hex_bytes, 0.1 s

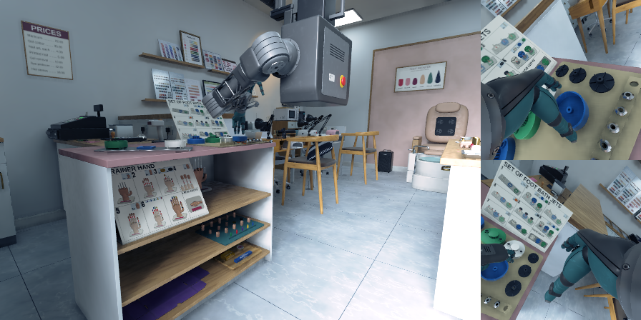R 96 -185 1611, 0 100 0, -76 0 65, 96, tips 15 -12 123, 21 106 124, 4 106 125, -13 107 122. L -3 51 1492, 0 100 -1, 33 0 -95, 96, tips 15 12 123, 24 -104 125, 6 -106 125, -10 -40 66. Base. Camera 916, 0 15 99, 100 0 0

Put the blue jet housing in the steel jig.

80080080080080080000080080080080080080080080080080080080080280184F800800800000800800800800800800800800800800800800800800800
